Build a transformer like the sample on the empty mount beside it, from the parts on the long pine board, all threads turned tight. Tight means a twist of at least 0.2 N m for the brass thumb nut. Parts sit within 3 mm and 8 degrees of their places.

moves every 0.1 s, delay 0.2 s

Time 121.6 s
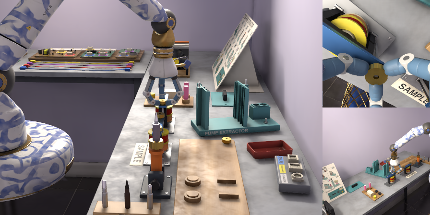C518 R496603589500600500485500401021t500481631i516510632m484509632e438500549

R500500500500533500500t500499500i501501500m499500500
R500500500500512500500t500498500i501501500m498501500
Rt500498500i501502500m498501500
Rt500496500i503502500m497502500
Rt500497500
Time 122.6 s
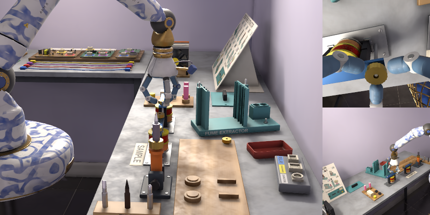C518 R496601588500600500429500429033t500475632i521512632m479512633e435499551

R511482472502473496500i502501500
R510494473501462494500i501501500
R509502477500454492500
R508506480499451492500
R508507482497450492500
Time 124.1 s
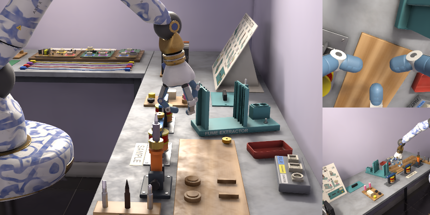C518 R515601561521597508598478501038t500473632i523513633m477513633e442495523

R519508496489451501500
R520508497490451502500
R519507498491451503500
R519507499492451504500
R520508500493451505500
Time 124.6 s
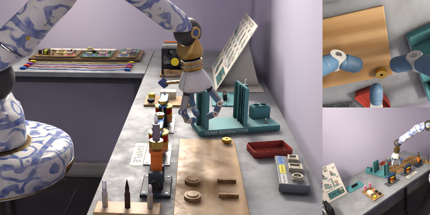C518 R525605558515599505555488582038t500473632i523513633m477513633e455506517

R523510500494453505500
R528514500496456506500
R527518500497466506500
R521520499498482503500
R513516500500494500500
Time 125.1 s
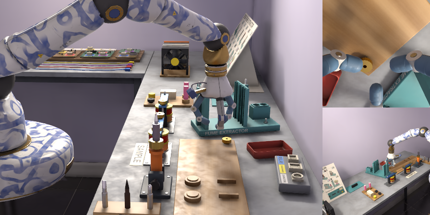C518 R537611558501600500473500596038t500473632i523513633m477513633e470528518

R506508500
hold
hold
hold
hold
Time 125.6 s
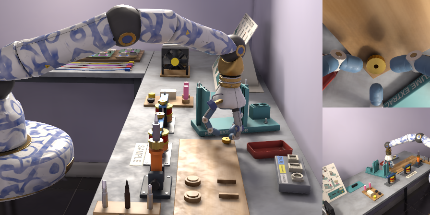C518 R542617558500600500463500593038t500473632i523513633m477513633e472534520

R500504500
R500508500
R501510501
R500509500t500503500i498499500m503498500
R500507500t500506500i496497500m505497500
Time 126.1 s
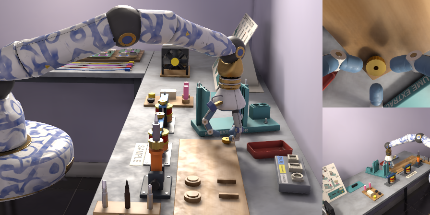C518 R542619558500600500463500593038t500473632i523513633m477513633e473535521

R500504499t500505500
R500502500t500504500i496497500m505497500
Rt500503500i495498500m505497500
Ri495498500m505497500
Rt500498500i499500500m501500500
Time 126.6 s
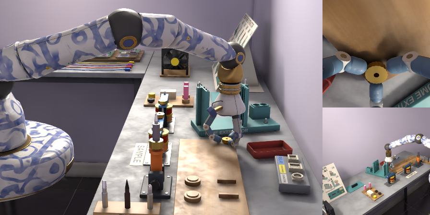C518 R542622558500600500463500593026t500479633i519510633m483510633e473536521

Rt500501498i497498497m504498497
Rt500504497i493496495m507496494
Rt500506496i491495493m509495493
Rt500505497i491496495
R500497500m508496496
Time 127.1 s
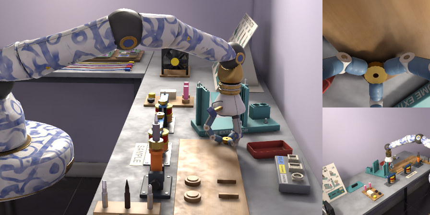C518 R542622558500600500463500593022t500480632i517509632m485508632e473536521

R500485500
R500470500i492496496
R500454500m508496495
R500442501
R498437503
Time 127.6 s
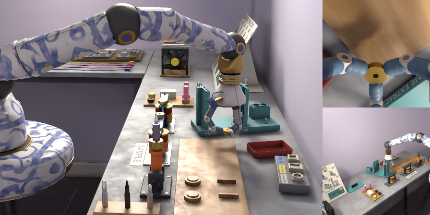C518 R542610558500600500463500593021t500480631i516509632m485508632e471531521

R494438508500498499500
R483448520501492494500e481467496
R472462532503483488500e471454487
R469478533503472482500
R469492532503462477500
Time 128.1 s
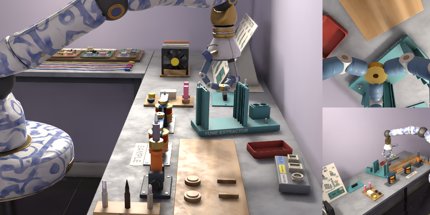C518 R535581567510599503451503587021t500480631i517509632m485508632e461513520

R470500532500457477500
R469503533496454479500
R470506535492453485500
R470507536487452492500
R472507536483453499500
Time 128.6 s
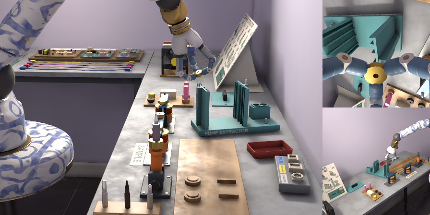C518 R519580586538590520409533525021t500480631i517509632m485508632e445497514

R474507535481455505500
R476508534480456511500
R476512534481459514500
R474521535484467514500
R473528534488477512500
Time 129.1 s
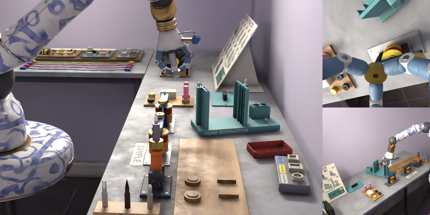C518 R504585605512599510423516438021t500480631i517509632m485508632e459511527

R481529523494488506500
R491524511
R497514503500500500500
hold
hold
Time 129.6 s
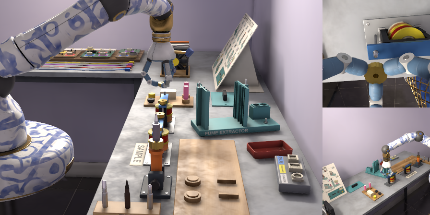C518 R495598615500600499438500422021t500480631i517509632m485508632e463523541

hold
hold
hold
R501500499t500506497i490496494m510495494
R502501499i489495494
R504502499t500507497
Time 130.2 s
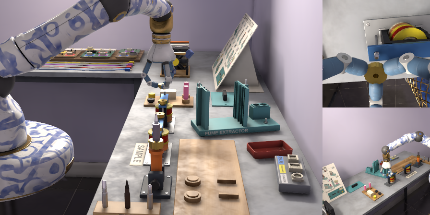C518 R495598615500600500438500422021t500480631i516509632m485508632e463523541

R505503499
R504503499
R502503499
R501503499
R500504500
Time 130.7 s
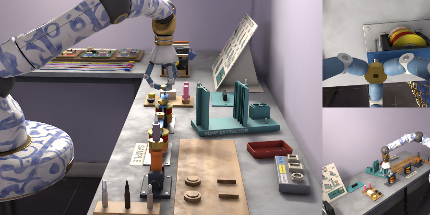C518 R498600614500600500438500422021t500481631i516509632m485508632e464524541

R499504500
R500504500e503505499
R500505500
R500505500
R499504500
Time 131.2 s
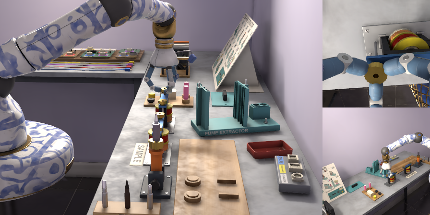C518 R498602614500600500438500422021t500481631i516509632m485508632e465526541

R500500500
R500499500
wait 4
R499500500500504500500
R499500500500525500500
R499500501500547500500
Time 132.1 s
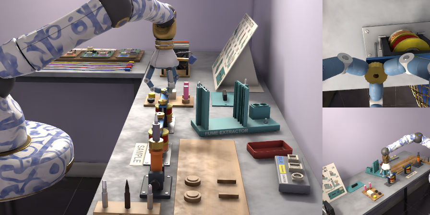C518 R498603614500600500436500423021t500481631i516509632m485509632e465526541

R499500501500557500500
R499500500500559500500
R499500501500559499500
R499500501499558500500t500506496i489497493e494495507
R499500500499558500500
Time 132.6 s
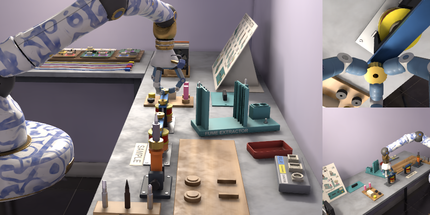C518 R498603615500600500401500514021t500480632i516508632m486509632e461521544

R500501500499558500500
R500500500500559499500
R500500500500559499500i491496495m509495495
R499500500499559500500
R500500500499559500500
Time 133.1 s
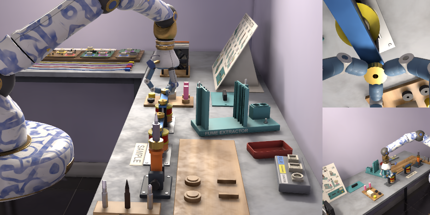C518 R498603615500600500469500595021t500480631i516509631m485508632e457518548

R500500500500558499500
R499500500500559499500
R499501499499558500500
R499501499499558500500
R499500499500559500500e493496506
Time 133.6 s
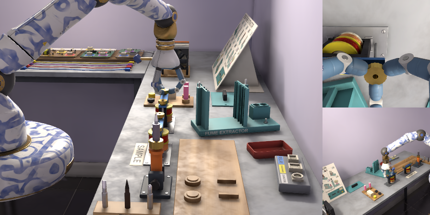C518 R498603615500600500571500570021t500480631i516509631m485508632e452515553

R499500499500559499500
R499501499499559499500
R499501499499558500500
R499500500500558500500
R499501499500558499500
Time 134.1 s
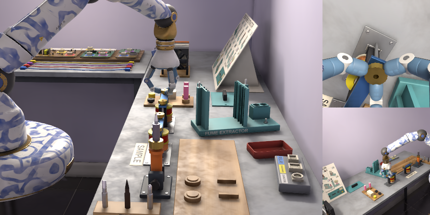C518 R498603614500600500594500465021t500481631i516509631m485509632e447513557

R499501499499558499500
R499501500499558500500
R499501500500558500500
R499501500499559500500t500504498i492497496m507496496
R499501500499558500500t500501500i497499499m503499499e493501508
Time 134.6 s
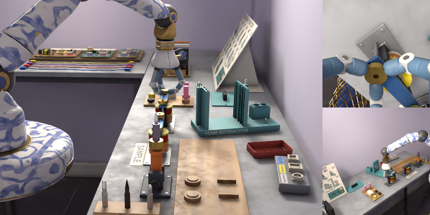C518 R498603614500600500511500401021t500480631i516509631m485509632e442512563

R499501500499550499500t500499500i500501500m499500500
R499501500500509499500t500499500i501501500m499500500
R499501500500465500500t500499500i501501500m498501500
R500500499500445501500t500498500i501501500m498502500
R500500500501441501500t500496500i503501500m497502500
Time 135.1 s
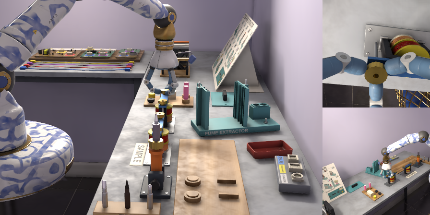C518 R497603614500600500473500404025t500478631i518511632m484509632e440512564

R500499501501441500500t500496499
R500499500501441500500t500499499i503501499
R500499500500441501500i501500499
R501500499500441501500t500501501m497501500
R500500500501442501500i500500501
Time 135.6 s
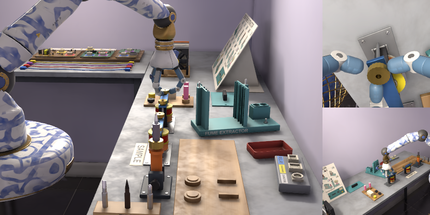C518 R497603614500600500575500434032t500475630i521512632m481511632e445512559

R500499500501442501500t500500502m498501500
R500499500501442500500m499501500
R500500500501442500500e511504489
R500500500500442501500
R501499500500442501500
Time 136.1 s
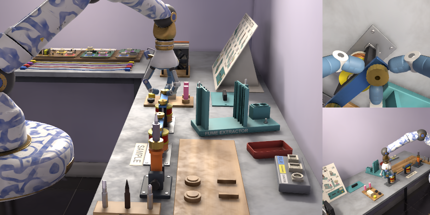C518 R498603615500600500593500538033t500475633i522512632m479512632e450513554

R500499500501442501500
R499499499501442501500
R500500500500442500500
R500500501500442500500
R500500500501442501500
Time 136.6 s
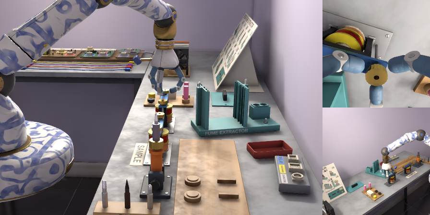C518 R498602614500600500506500600033t500475633i522512632m479512632e455516549

R500500499501441501500
R500500500500441500500
R500499500500442500500e510509492
R500499500501442501500
R500500500501442501500
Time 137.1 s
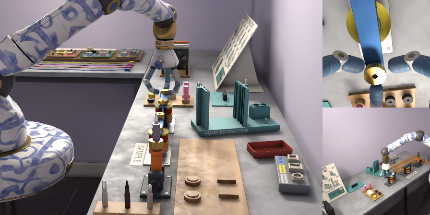C518 R498602615500600500413500550033t500475633i522512632m479512632e460520545

R500500500500442500500
R500499500500441500500t500503500i498499500m502499500
R500500500501441500500t500505500i496498500m504498500
R500500500501446500500i496498500
R500500500500467500500t500504500i496498500m504497500
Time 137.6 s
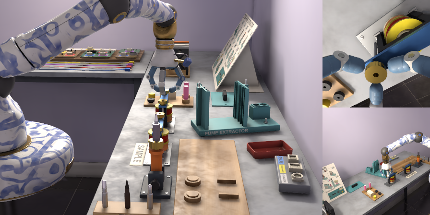C518 R498602615500600500417500444030t500478633i520511632m480512632e464525542

R500499500500489500500t500498500i498499500m504497500
Ri501500500m504497500
Rt500501499i497498499m502499499
R500500500500504500500t500506498i493496496m506497496
R500500500500525500500t500509496i489494493m509495493
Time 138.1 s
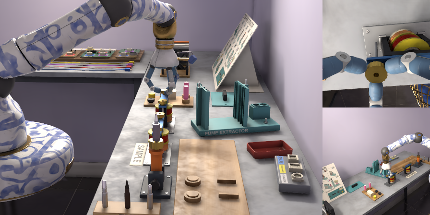C518 R498602615500600500437500422025t500478633i519510633m484509633e465526541

R500500500500547500500t500505497i492496495m507496495e496495503
R500500500500556500500i492496495
R500499500499559500500t500505497i491495495m507496495
R500499500499559499500t500506496i490495494m509495494
R499500500499558499500i489495494
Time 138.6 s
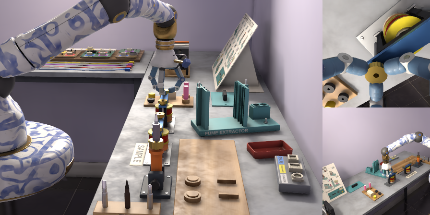C518 R498602615500600500400500493022t500481632i517509632m485509632e462523543

R499499499500559500500t500507496
R499499499500559500500e494493504
R499499500499558499500
R499500500499558500500
R499499499500558500500
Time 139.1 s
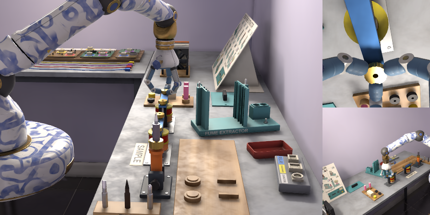C518 R498602615500600500450500586021t500481632i516509632m484508632e458518547

R499499499500559499500
R499500500499558499500
R499500500499558500500
R499500500500558500500
R499500500500559499500
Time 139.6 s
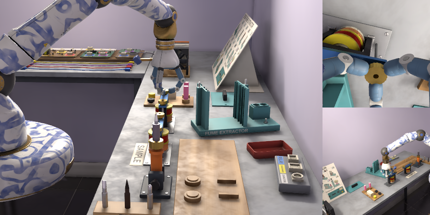C518 R498603615500600500555500584021t500481632i515510632m484509632e453515552

R499499500499558499500
R499500500499558500500e493498507
R499500500500558500500
R499500500500559499500
R499500500499559499500
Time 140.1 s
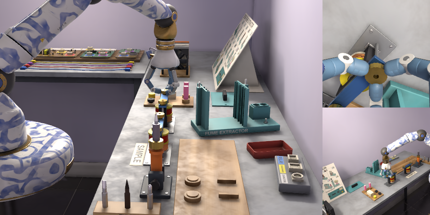C518 R498603615500600500599500488021t500481631i516510632m484509632e448513556

R499500500499558500500
R499500500499558500500
R499500500499558499500
R499500500499558499500
R499500500500559499500t500504498i493495496m508496496
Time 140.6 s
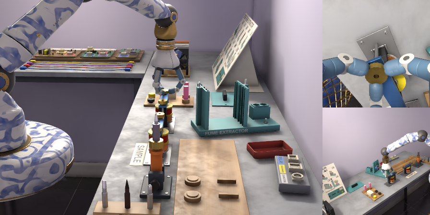C518 R498603615500600500532500405021t500481631i516510632m484509632e443512562

R499500500500559499500t500502499i497498498m503499498
R499500500499550500500t500499500i500501500m499500500
R500500500499509500500t500499500i500501500m498501500
R500500500500464500500t500498500i500501500m498501500
R500500499501445500500t500498500i501501500m498501500
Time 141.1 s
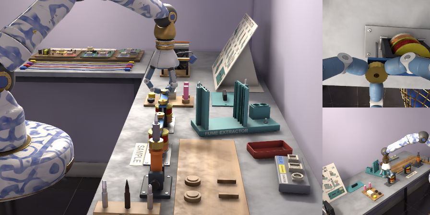C518 R498603615500600500455500411024t500480632i518511633m483510632e439513566

R500500500501442501500t500496499i503501499m497502500e511499488
R500500500500441501500i503501499
R500500500500441500500t500498500
R500500500501442500500m498501500
R500499500501442501500t500500501
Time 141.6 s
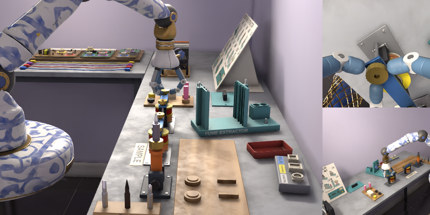C518 R498603615500600499558499419032t500476631i520512632m480512632e444512560

R500500499500443501500t500500501i501500501
R500500500500442501500
R500499500501441501500
R500499500501442501500
R500500499501442500500
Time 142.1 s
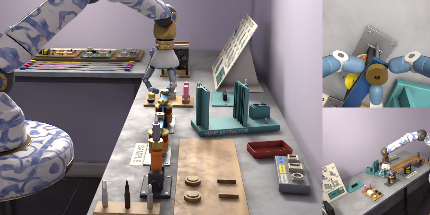C518 R498603615500600500599500517034t500476632i521513633m479512632e449513555

R500500500501442500500t500499500e511505489
R500500500500442501500
R500500500500442501500
R500500500501442500500
R500500500501442500500
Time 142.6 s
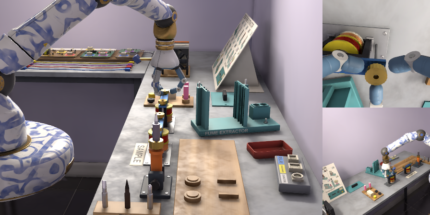C518 R498603615500600500528500596034t500475632i522513633m479512632e454516550

R500499500500442501500
R500499500500442501500
R500500500500442500500
R499500499500442500500
R499500500501441501500e510509491
